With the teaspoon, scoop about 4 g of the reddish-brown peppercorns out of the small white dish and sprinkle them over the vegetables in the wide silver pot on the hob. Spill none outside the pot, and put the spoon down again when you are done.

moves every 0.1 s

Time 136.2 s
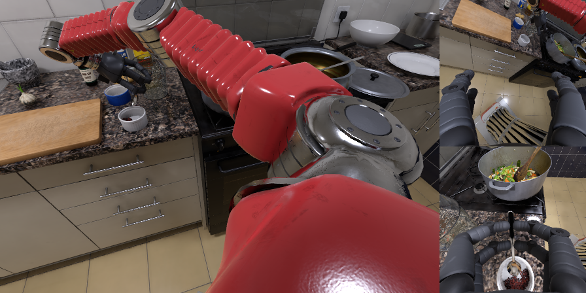C546 R440589408569564534542503409003t518489630i518508630m482509630r482490631e474534356 L409550276505567574587460530126t518574647i518426647m482426647r482574647e383564174

hold
hold
hold
hold
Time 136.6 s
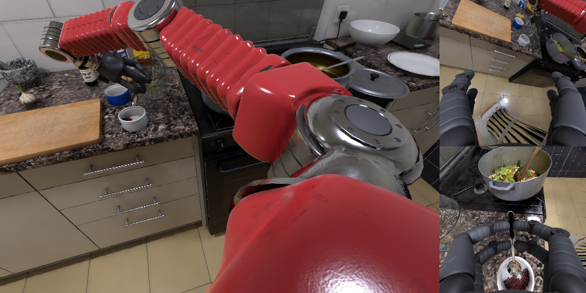C546 R440589408569564534542503409003t518489630i518508630m482509630r482490631e474534356 L409550276505567574587460530126t518574647i518426647m482426647r482574647e383564174

hold
R501499499
hold
hold
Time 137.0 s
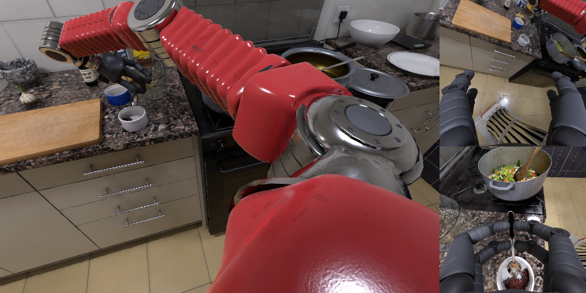C546 R440589408569564534542503409003t518489630i518508630m482509630r482490631e474534356 L409550276505567574587460530126t518574647i518426647m482426647r482574647e383564174

hold
hold
hold
hold
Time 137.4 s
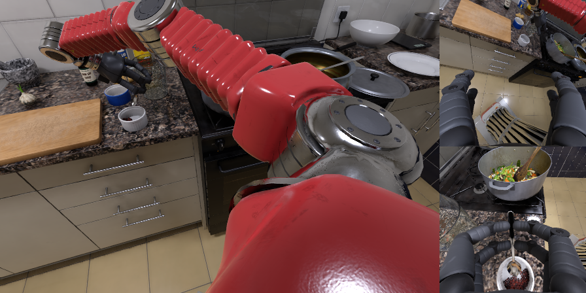C546 R440589408569564534542503409003t518489630i518508630m482509630r482490631e474534356 L409550276505567574587460530126t518574647i518426647m482426647r482574647e383564174

hold
hold
hold
hold
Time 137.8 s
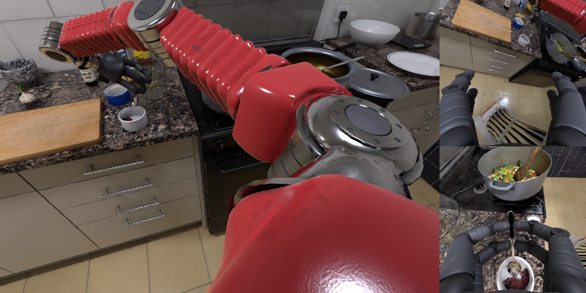C546 R440589408569564534542503409003t518489630i518508630m482509630r482490631e474534356 L409550276505567574587460530126t518574647i518426647m482426647r482574647e383564174

hold
hold
hold
hold
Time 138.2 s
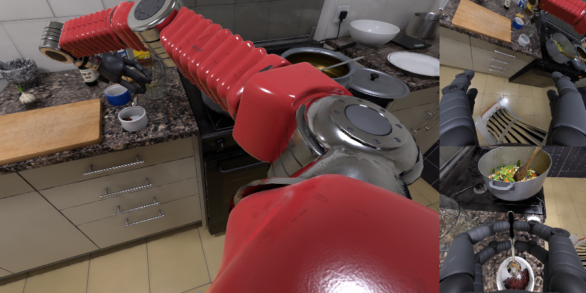C546 R440589408569564534542503409003t518489630i518508630m482509630r482490631e474534356 L409550276505567574587460530126t518574647i518426647m482426647r482574647e383564174

hold
hold
hold
hold
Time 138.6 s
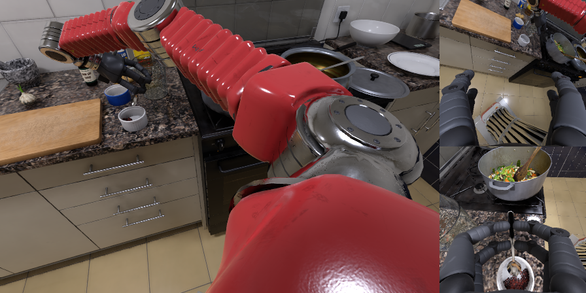C546 R440589408569564534542503409003t518489630i518508630m482509630r482490631e474534356 L409550276505567574587460530126t518574647i518426647m482426647r482574647e383564174

hold
hold
hold
hold
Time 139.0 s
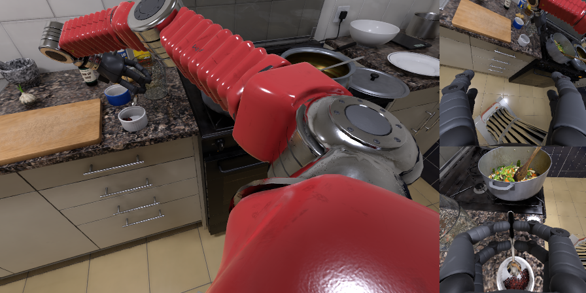C546 R440589408569564534542503409003t518489630i518508630m482509630r482490631e474534356 L409550276505567574587460530126t518574647i518426647m482426647r482574647e383564174

hold
hold
hold
hold
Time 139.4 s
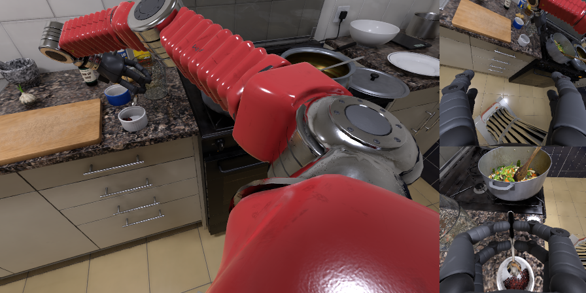C546 R440589408569564534542503409003t518489630i518508630m482509630r482490631e474534356 L409550276505567574587460530126t518574647i518426647m482426647r482574647e383564174

hold
hold
Rm500496498r500505497
hold
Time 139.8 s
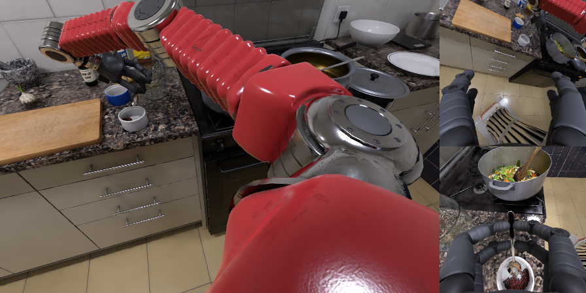C546 R440589408569564534542503409003t518489630i518508630m482509630r482490631e474534356 L409550276505567574587460530126t518574647i518426647m482426647r482574647e383564174

hold
hold
hold
hold
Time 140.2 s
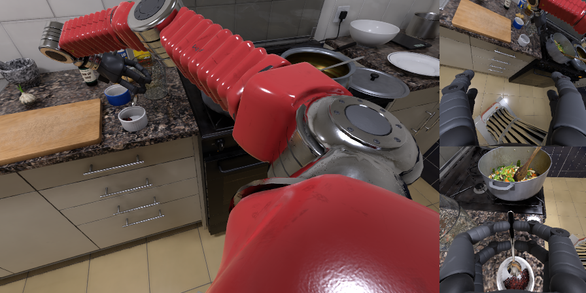C546 R440589408569564534542503409003t518489630i518508630m482509630r482490630e474534356 L409550276505567574587460530126t518574647i518426647m482426647r482574647e383564174

R500506500
R499514499501500499500
R498522498501500497500
R497526498
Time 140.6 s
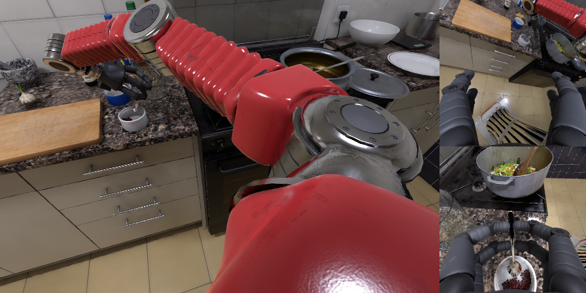C546 R440596408571562534542502409003t518489630i518508630m482509630r482490630e471538354 L409550276505567574587460530126t518574647i518426647m482426647r482574647e383564174

R497527498
R498524498499499503500
R498516498498499506500
R497510498497500508500
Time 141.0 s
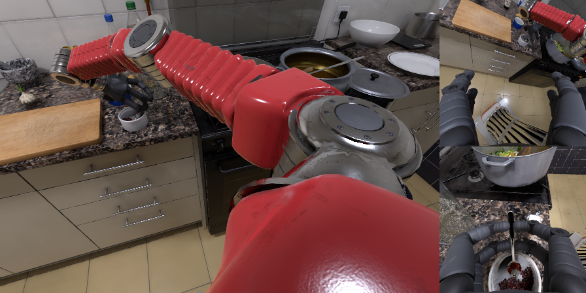C546 R438605407567566534543503410003t518489630i518508630m482509630r482490630e470543353 L409550276505567574587460530126t518574647i518426647m482426647r482574647e383564174

R495506497496500509500
R494505496495500509500
R493504496495500509500
R495504496496500509500
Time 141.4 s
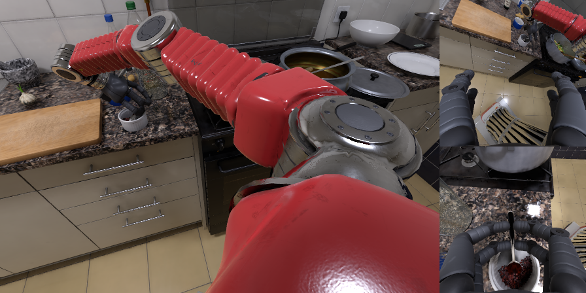C546 R435608405559576529542502409003t518489630i518508630m482509630r482490630e473542356 L409550276505567574587460530126t518574647i518426647m482426647r482574647e383564174

R497502498496500510500
R501501500495500511500
R505501502493500513500
R508502503491500516500
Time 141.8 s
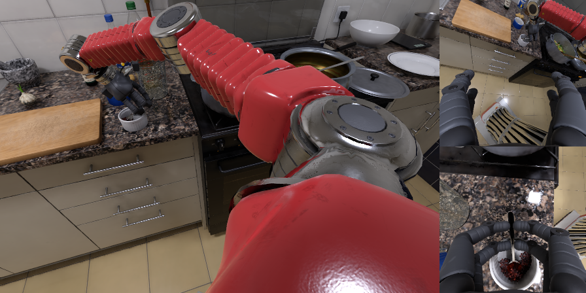C546 R435610405545586523542502409003t518489630i518508630m482509630r482490630e481540361 L409550276505567574587460530126t518574647i518426647m482426647r482574647e383564174

R509502503491500518500
R508502503491501518500
R506501502491501518500
R505499502491500518500
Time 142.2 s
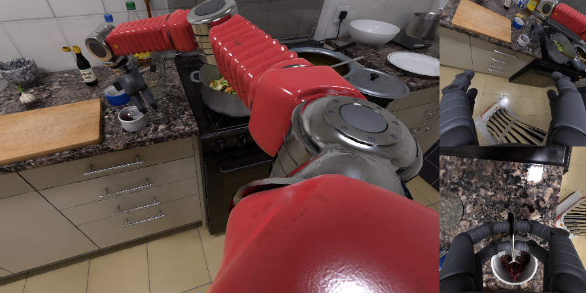C546 R437612406522597511541501409003t518489630i518508630m482509630r482490630e496539368 L409550276505567575587460530126t518574647i518426647m482426647r482574647e383564174

R504495502492500517500
R504489501493500515500
R503484500493500514500
R503482501494500513500
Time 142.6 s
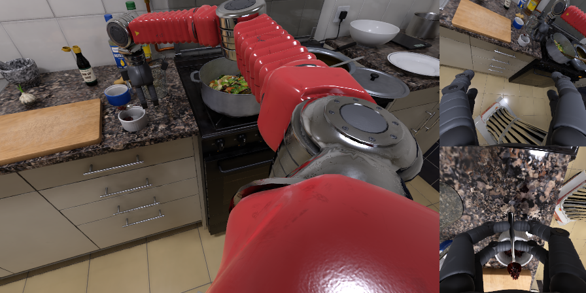C546 R437607407501600501541500409003t518489630i518508630m482509630r482490630e510538371 L409550276505567574587460530126t518574647i518426647m482426647r482574647e383564174

R503484501495500510500
R502486500496500508500
R501491499
R501496500i500495497r500504499
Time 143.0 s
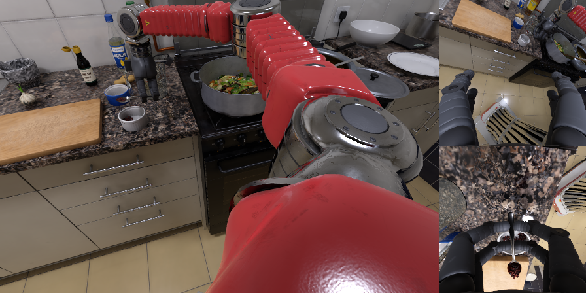C546 R438603407491600496541500409003t518489630i518508630m482509630r482490630e516538372 L409550276505567574587460530126t518574647i518426647m482426647r482574647e383564174

hold
hold
hold
hold
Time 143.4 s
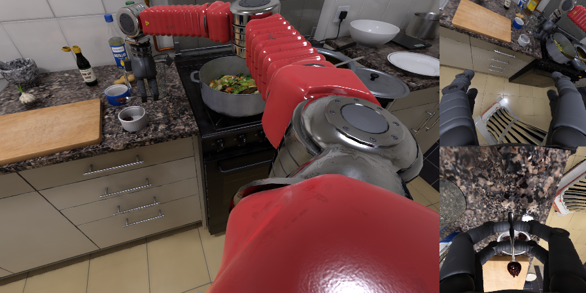C546 R438603407492600496541500409003t518489630i518508630m482509630r482490631e516538372 L409550276505567574587460530126t518574647i518426647m482426647r482574647e383564174

R501499499
R501500499
hold
hold
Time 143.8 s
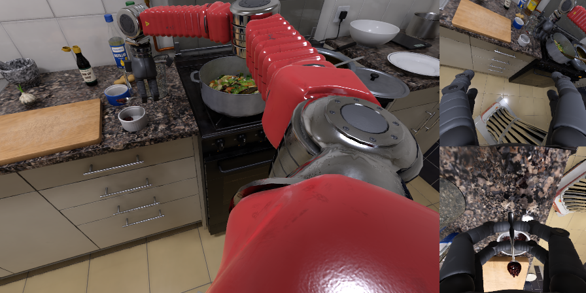C546 R438604407492600496541500409003t518489630i518508630m482509630r482490631e516538372 L409550276505567574587460530126t518574647i518426647m482426647r482574647e383564174

hold
hold
hold
hold
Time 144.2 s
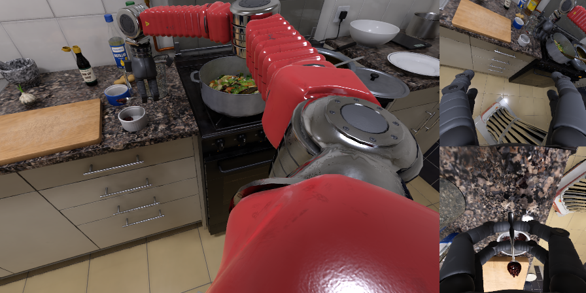C546 R438604407492600496541500409003t518489630i518508630m482509630r482490631e516538372 L409550276505567574587460530126t518574647i518426647m482426647r482574647e383564174

hold
hold
hold
hold
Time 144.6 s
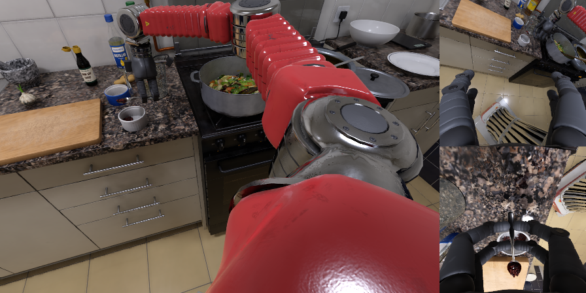C546 R438604407492600496541500409003t518489630i518508630m482509630r482490631e516538372 L409550276505567574587460530126t518574647i518426647m482426647r482574647e383564174

hold
hold
Rr500505497
hold
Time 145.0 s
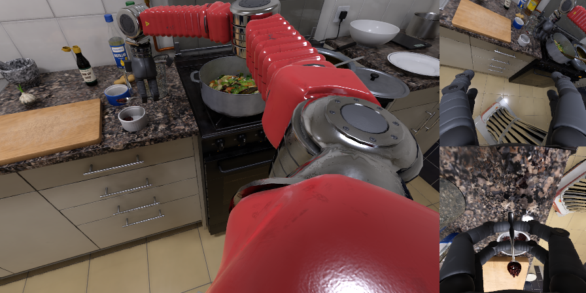C546 R438604407492600496541500409003t518489630i518508630m482509630r482490631e516538372 L409550276505567574587460530126t518574647i518426647m482426647r482574647e383564174

hold
hold
hold
hold
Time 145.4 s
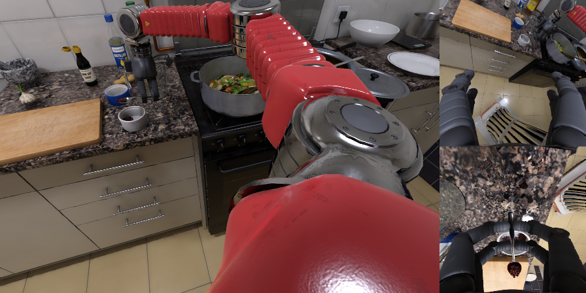C546 R438604407492600496541500409003t518489630i518508630m482509630r482490631e516538372 L409550276505567574587460530126t518574647i518426647m482426647r482574647e383564174

hold
hold
hold
hold
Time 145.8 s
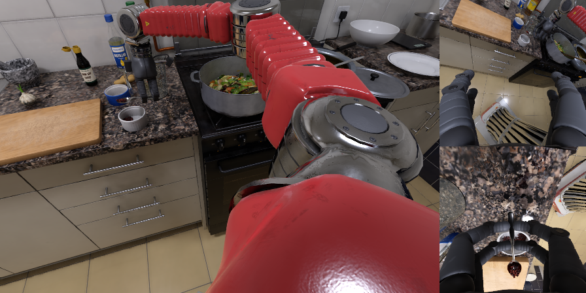C546 R438604407492600496541500409003t518489630i518508630m482509630r482490631e516538372 L409550276505567574587460530126t518574647i518426647m482426647r482574647e383564174

hold
hold
hold
hold
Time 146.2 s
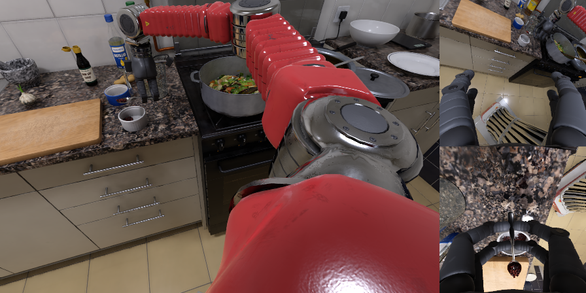C546 R438604407492600496541500409003t518489630i518508630m482509630r482490631e516538372 L409550276505567574587460530126t518574647i518426647m482426647r482574647e383564174

hold
hold
hold
hold
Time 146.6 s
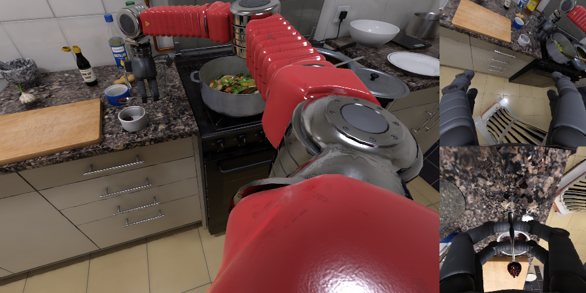C546 R438604407492600496541500409003t518489630i518508630m482509630r482490631e516538372 L409550276505567574587460530126t518574647i518426647m482426647r482574647e383564174

hold
hold
hold
hold
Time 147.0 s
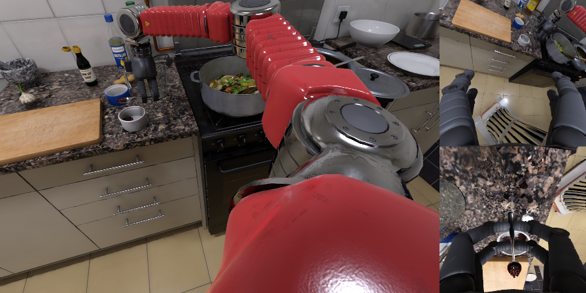C546 R438604407492600496541500409003t518489630i518508630m482509630r482490631e516538372 L409550276505567574587460530126t518574647i518426647m482426647r482574647e383564174

hold
hold
hold
hold
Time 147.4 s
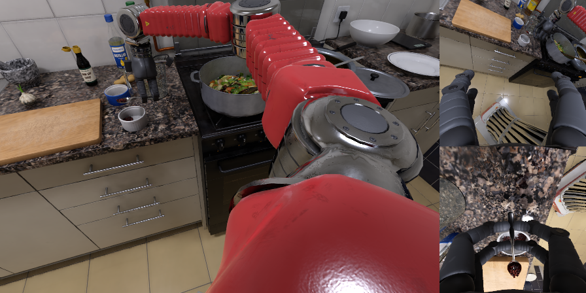C546 R438604407492600496541500409003t518489630i518508630m482509630r482490631e516538372 L409550276505567574587460530126t518574647i518426647m482426647r482574647e383564174

hold
hold
hold
R504496501499500501500
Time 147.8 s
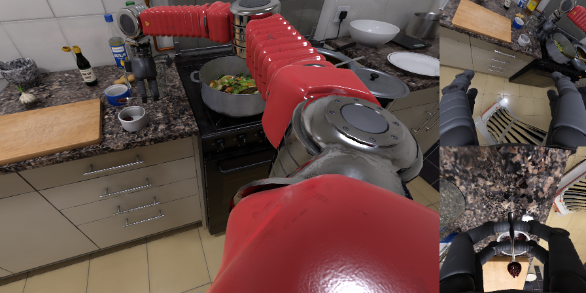C546 R438604407492600496541500409003t518489630i518508630m482509630r482490631e516538372 L409550276505567574587460530126t518574647i518426647m482426647r482574647e383564174

R508493502499500502500
R514489504499501503500
R520485505498501504500
R526481508497501505500
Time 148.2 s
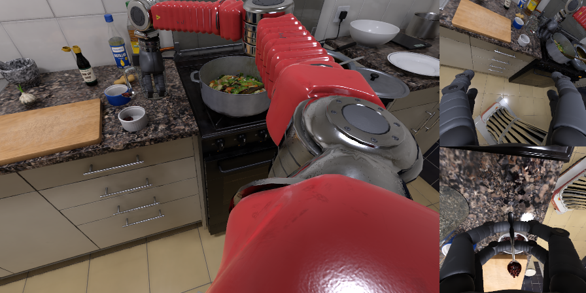C546 R444599409487599494540500408003t518489630i518508630m482509630r482490631e522537373 L409550276505567574587460530126t518574647i518426647m482426647r482574647e383564174

R531480510498502504500
R536481512498502503500
R541481513499502502500
R545482515500502500500
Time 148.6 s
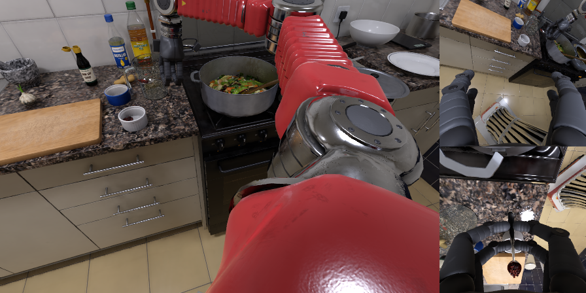C546 R459592414483598492538500407003t518489630i518508630m482509630r482490631e535537372 L409550276505567574587460530126t518574647i518426647m482426647r482574647e383564174

R548485516500502498500
R549488517501502497500
R550490517501503496500
R550493517502502496500
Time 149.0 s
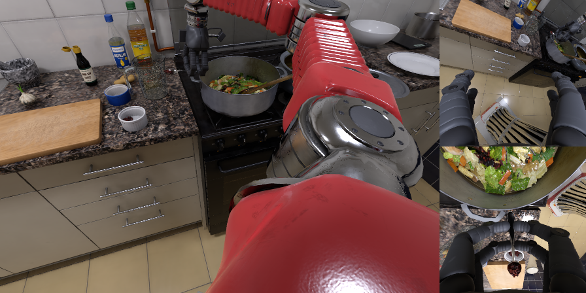C546 R479588421487599494534499406003t518489630i518508630m482509630r482490631e546537370 L409550276505567574587460530126t518574647i518426647m482426647r482574647e383564174

R551494518502502495500
R551496518502502494500
R549496517503502493500
R548496517504501491500
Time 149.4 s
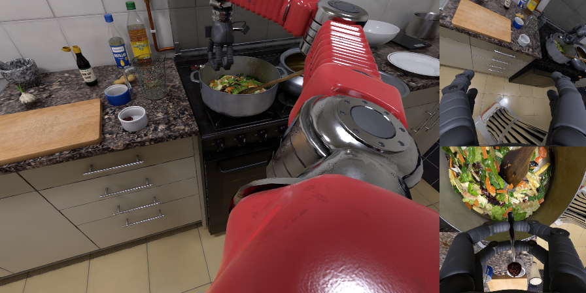C546 R500586428495600498532500405003t518489630i518508630m482509630r482490631e554539368 L409550276505567574587460530126t518574647i518426647m482426647r482574647e383564174

R545495516506501489500
R541493514507500487500
R537492513509500484500
R533491512510500483500
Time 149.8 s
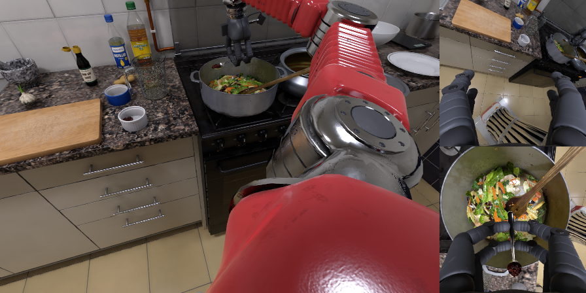C546 R516584435514599509532504405003t518489630i518508630m482509630r482490631e558539366 L409550276505567574587460530126t518574647i518426647m482426647r482574647e383564174

R530492510510500482500
R524492507509499482500
R516491505509499482500
R507491501509499482500
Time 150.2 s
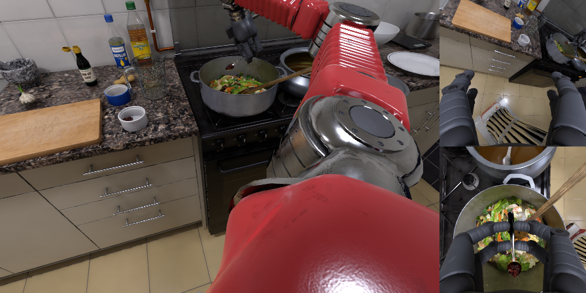C546 R526581438538590522534508406003t518489630i518508630m482509630r482490631e559540366 L409550276505567574587461530126t518574647i518426647m482426647r482574647e383564174

R502491499509498482500
R499492497509498481500
R499493496508498481500
R497494496508498482500
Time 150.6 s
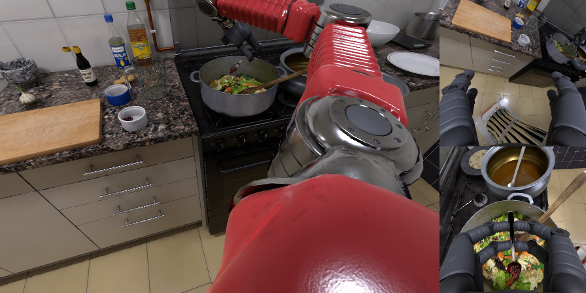C546 R526577437559574533540509409003t518489630i518508630m482509630r482490631e556540367 L409550276505567574587460530126t518574647i518426647m482426647r482574647e383564174

R496494496508498483500
R497495497506499487500
R498497497504499491500e494497502 Le500499500
R498499498503499493500
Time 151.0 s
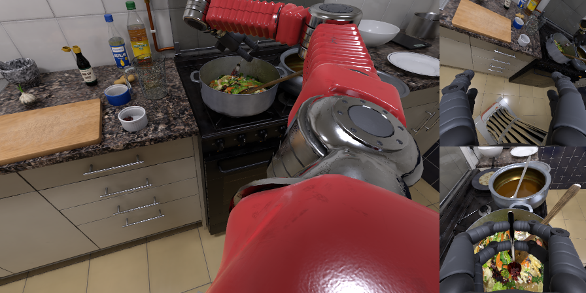C546 R525576436569561539543510410003t518489630i518508630m482509630r482490631e553540368 L409550276505567574587460530126t518574647i518426647m482426647r482574647e383564174

R499498498503500494500e495491501 Le500501499
R499499497503500494500e495489501 Le500501499
R498497497504499493500e493486501
R497498496505499489500e489484502 Le500499499
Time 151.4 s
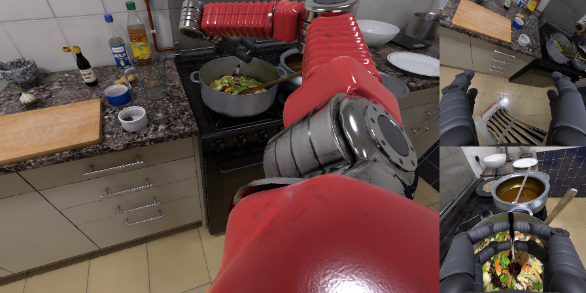C546 R524576436575550543545510411003t518489630i518508630m482509630r482490631e551536369 L408551276505567575587460530126t518574647i518426647m482426647r482574647e383564173

R497498496505499488500e486482502
R495497497504499491500e487487502
R493495498502498496500e490491501
R489493497498499502500e493494501
